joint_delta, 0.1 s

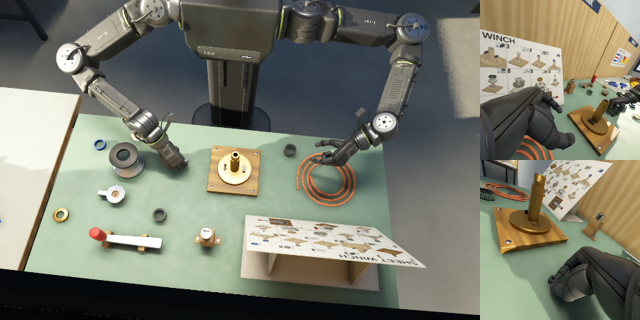R joints 37 61 -65 123 58 -43 29, 401 -125 792, -18 25 -95, 82 58 0, 0, tips 13 30 104, 14 48 105, 5 37 60, -9 34 53, -18 33 48. L joints 102 97 -118 112 149 -44 -16, 397 292 950, -21 -80 -57, -97 26 -1, 25, tips 13 -13 105, 13 -65 106, 6 -37 62, -8 -34 55, -18 -33 50. Torso joints 672. Camera 840 64 1819, -41 0 -91, -9 100 4

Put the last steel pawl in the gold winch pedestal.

R505502503507504493504499t499503500i501497499m500500500r500500500l500500500 L500500500500500500500501t500501500i500500500m500500500r500500500l500500500
